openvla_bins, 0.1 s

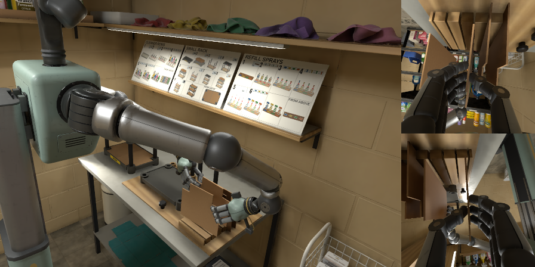R 66 303 1037, -69 32 64, -61 21 -76, 0, tips 0 -8 145, 23 9 146, 0 8 146, -23 8 146. L -16 236 1224, 45 81 -39, 78 -15 60, 0, tips 0 9 143, 23 -7 146, 0 -7 147, -23 -6 147. Base. Camera 1619, 6 -93 -37

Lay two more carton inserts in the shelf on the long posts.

128 128 128 128 128 128 0 128 128 128 128 128 128 128 128 128 128 128 128 128 128 128 128 129 128 0 128 128 128 128 128 128 128 128 128 128 128 128 128 128 128
